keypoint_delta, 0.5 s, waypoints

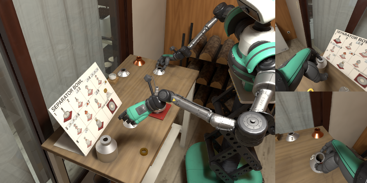R 138 1014 1515, -54 80 -27, -44 1 90, 29, tips 15 16 125, 15 77 126, 6 44 75, -10 40 66, -21 39 59. L -60 810 837, -39 77 50, 78 0 62, 34, tips 15 -13 124, 15 -80 125, 6 -43 74, -10 -40 66, -22 -39 59. Base. Camera 1846, -1 63 78, 100 2 0

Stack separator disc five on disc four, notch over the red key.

R500498500491501518509500482t501510499i501489499m500500495r500500495l501500497 L500500500503500503496500497t500501500i500500500m500500500r500500500l500501499 B500500500
